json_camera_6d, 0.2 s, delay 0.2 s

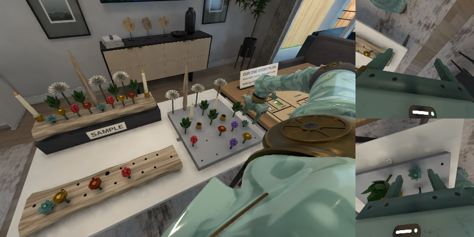R 402 -5 773, 0 72 70, 40 64 -66, 66. L -501 330 88, 0 72 70, -73 48 -49, 110. Base. Head -43 44. Camera 606, 0 -72 -70
{"right": {"position": [0.402, -0.005, 0.773], "rotation": [0.917, -0.276, 0.286, 0.398, 0.641, -0.657], "gripper": 0.066}, "left": {"position": [-0.501, 0.330, 0.088], "rotation": [0.685, 0.508, -0.523, -0.729, 0.480, -0.489], "gripper": 0.110}, "base": [0.000, 0.000, 0.000], "head": [-0.753, 0.773]}

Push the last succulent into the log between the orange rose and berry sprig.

{"right": {"position": [0.395, 0.022, 0.796], "rotation": [0.914, -0.282, 0.292, 0.406, 0.638, -0.654], "gripper": 0.066}, "left": {"position": [-0.501, 0.330, 0.088], "rotation": [0.685, 0.508, -0.523, -0.729, 0.479, -0.489], "gripper": 0.110}, "base": [0.000, 0.000, 0.000], "head": [-0.752, 0.773]}
